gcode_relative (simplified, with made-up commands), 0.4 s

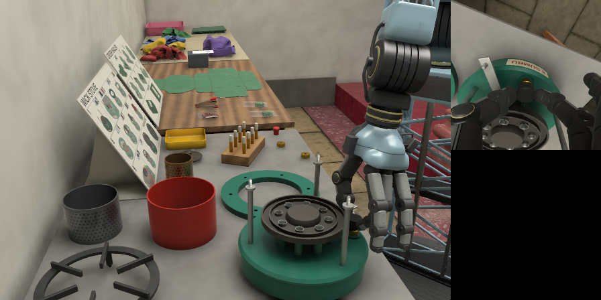R 625 66 103, 19 -8 -98, 40 92 0, 24, tips 0 -25 175, 30 93 177, 0 22 178, -30 93 177. Base. Camera 1301 381 540, -66 -64 -39, -68 73 -3

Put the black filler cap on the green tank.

G91 G1 X0.0 Y-0.1 Z-10.6 A0.0 B0.0 C0.0 S8.9
